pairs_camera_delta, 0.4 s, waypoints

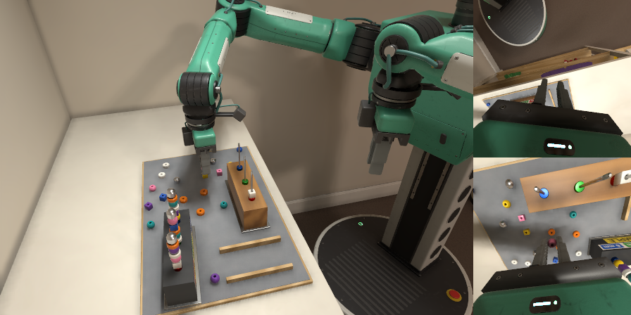R -80 23 820, 2 82 57, 24 55 -80, 19. L 248 9 579, 2 82 57, -22 56 -80, 20. Camera 587, -3 -82 -57

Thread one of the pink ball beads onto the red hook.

R: position x=+103 y=-25 z=-124 rotation rx=-0.2 ry=+0.3 rz=-0.4 grip=-4 | L: position x=+0 y=+1 z=+0
